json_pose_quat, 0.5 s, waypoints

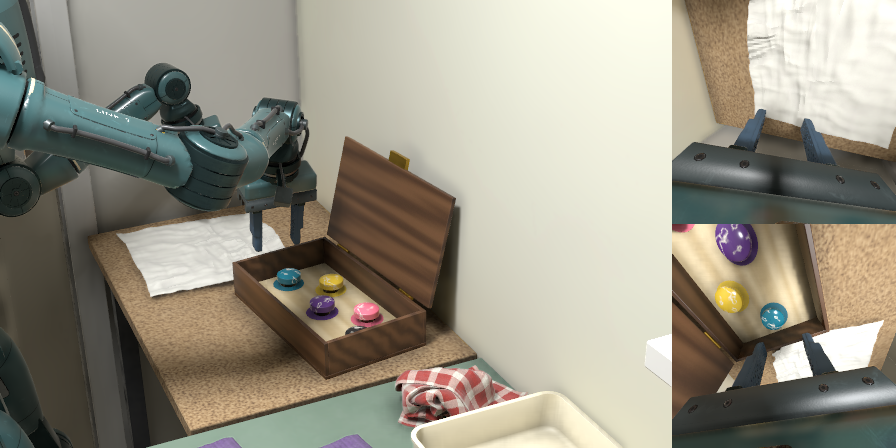R 479 61 90, -2 18 -98, -100 -7 0, 51. L 428 309 80, 28 4 -96, -96 10 -28, 50. Base. Camera 122 -1456 841, 26 87 -43, 95 -30 -3
{"right": {"position": [0.479, 0.061, 0.090], "rotation": [0.062, -0.728, 0.679, 0.069], "gripper": 0.051}, "left": {"position": [0.428, 0.309, 0.080], "rotation": [0.118, -0.666, 0.731, -0.083], "gripper": 0.050}, "base": [0.000, 0.000, 0.000]}

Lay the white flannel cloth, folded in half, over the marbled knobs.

{"right": {"position": [0.411, 0.120, 0.072], "rotation": [0.002, -0.671, 0.741, 0.006]}, "left": {"position": [0.403, 0.325, 0.057], "rotation": [0.074, -0.670, 0.737, -0.046]}}
